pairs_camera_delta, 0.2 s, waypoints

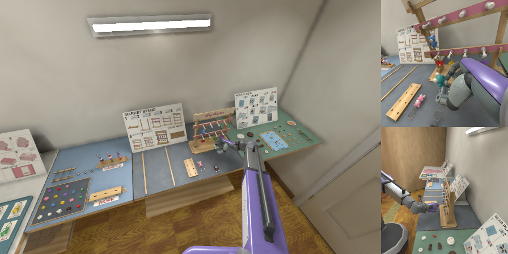R 166 152 1001, -76 61 23, -32 -65 69, 2, tips 18 31 105, 18 62 105, 7 33 70, -8 29 64, -17 31 56. Base. Camera 877, 0 -74 -67

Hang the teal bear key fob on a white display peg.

position x=+13 y=-14 z=-6 rotation rx=-18.4 ry=-2.8 rz=+17.7 grip=-2 thumb thumb_x=+0 thumb_y=+4 thumb_z=-3 index index_x=+1 index_y=-8 index_z=-4 middle middle_x=+0 middle_y=+0 middle_z=+0 ring ring_x=+0 ring_y=+0 ring_z=-1 little little_x=+0 little_y=+0 little_z=+2 | base forward=+0 left=+0 turn_left=+0.0
